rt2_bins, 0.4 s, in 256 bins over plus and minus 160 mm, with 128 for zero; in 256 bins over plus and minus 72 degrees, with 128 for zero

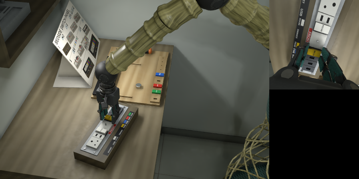R 784 -316 862, -1 0 -100, 71 -70 0, 41. Base. Camera 1052 649 1868, -28 -70 -65, -93 36 0

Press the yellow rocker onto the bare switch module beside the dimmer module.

0 128 128 125 128 128 128 184 128 128 128
